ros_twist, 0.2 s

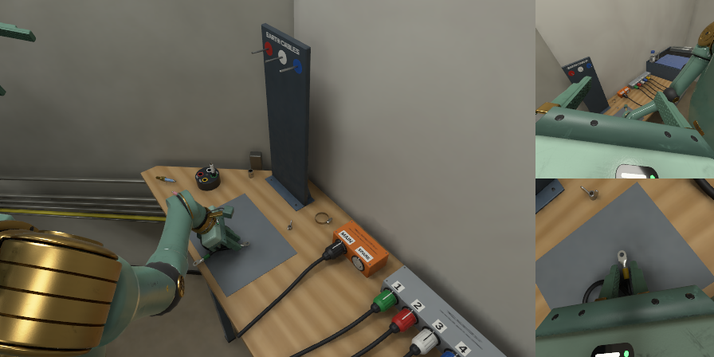R 484 -230 828, 19 -50 -85, -93 -36 0, 21. L 404 82 1405, 6 -98 -19, -93 2 -36, 110. Camera -90 -490 1675, 69 18 -70, 20 -98 -6

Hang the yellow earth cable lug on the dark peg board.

right_twist: {linear: {x: -0.003, y: 0.001, z: -0.028}, angular: {x: 0.00, y: 0.00, z: 0.00}}
right_gripper: {position: 0.021}
left_twist: {linear: {x: 0.000, y: 0.000, z: 0.000}, angular: {x: 0.00, y: 0.00, z: 0.00}}
left_gripper: {position: 0.110}
